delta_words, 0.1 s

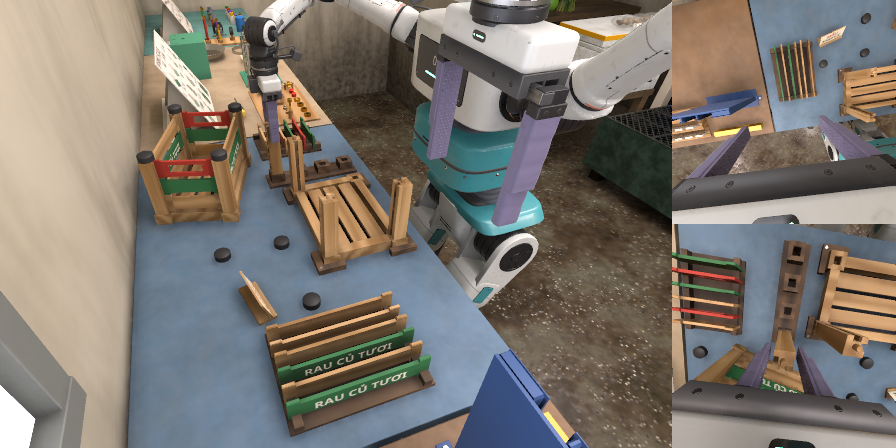R -177 511 1012, 0 100 0, 33 0 -94, 47. L 148 251 387, 0 100 0, -31 0 95, 128. Base. Camera 667, 0 64 77, 100 1 0

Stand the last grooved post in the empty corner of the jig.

R right 0 tipaway 0 close 40 L right 0 B500500500
